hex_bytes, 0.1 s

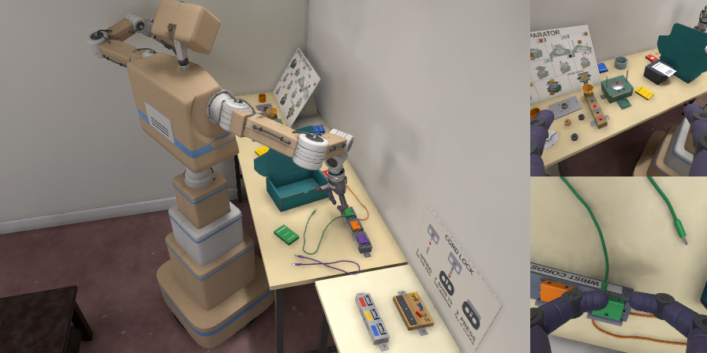R 248 1085 1142, 9 100 -1, -40 5 91, 18, tips 0 -17 130, 0 17 130. L -369 764 1869, 85 46 -26, -26 -8 -96, 126, tips 0 75 146, 0 -74 147. Base. Camera 1159, -2 63 78, 100 3 0

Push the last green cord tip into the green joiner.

85E86480E7F17D872FDB6800800800800800800800800800800800800000800800800800800800800800800
